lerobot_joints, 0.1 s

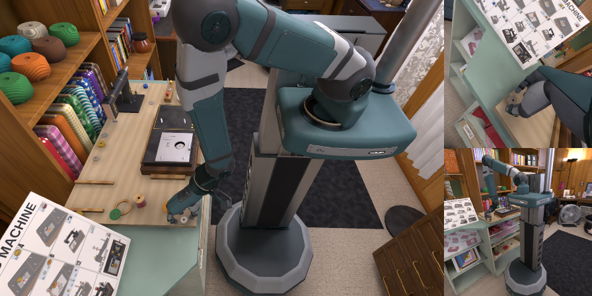R joints 70 57 133 -49 1, 221 -368 912, 1 -2 -100, 33 -95 2, 21, tips 15 22 125, 15 72 125, 6 44 75. Torso joints 837. Base. Camera 545 -262 1606, -66 1 -75, -2 100 2
{"j1.pos": 69.9, "j2.pos": 57.2, "j3.pos": 133.0, "j4.pos": -48.5, "j5.pos": 1.4, "grip.pos": 21, "thumb_x.pos": 15.4, "thumb_y.pos": 22.3, "thumb_z.pos": 124.9, "index_x.pos": 15.2, "index_y.pos": 71.8, "index_z.pos": 125.4, "middle_x.pos": 6.4, "middle_y.pos": 43.8, "middle_z.pos": 74.6, "t1.pos": 837.5, "forward.pos": 0.0, "left.pos": 0.0, "turn_left.pos": 0.0}

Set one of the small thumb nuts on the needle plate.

{"j1.pos": 70.1, "j2.pos": 58.8, "j3.pos": 132.1, "j4.pos": -49.3, "j5.pos": 1.2, "grip.pos": 21, "thumb_x.pos": 15.6, "thumb_y.pos": 22.1, "thumb_z.pos": 124.9, "index_x.pos": 15.4, "index_y.pos": 71.2, "index_z.pos": 125.4, "middle_x.pos": 5.5, "middle_y.pos": 43.8, "middle_z.pos": 74.4, "t1.pos": 837.6, "forward.pos": 0.0, "left.pos": 0.0, "turn_left.pos": 0.0}
